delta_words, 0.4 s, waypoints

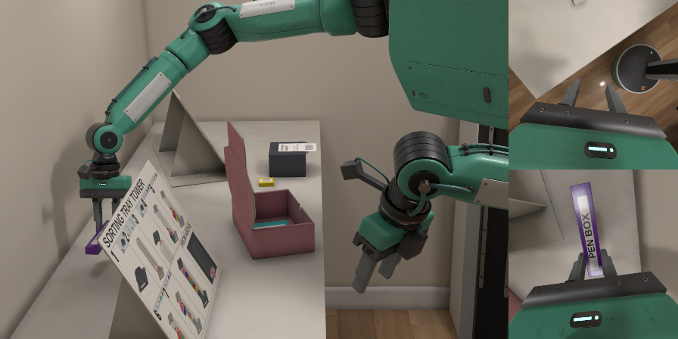R -365 729 1670, -2 98 -20, -99 1 13, 29. L 158 541 1032, -24 93 29, 74 -2 67, 50. Base. Camera 812, -1 34 94, 100 3 0

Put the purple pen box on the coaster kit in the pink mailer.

R right 22 up 138 away 22 ccw 1 close 4 L right 1 tipaway 0 B500500500
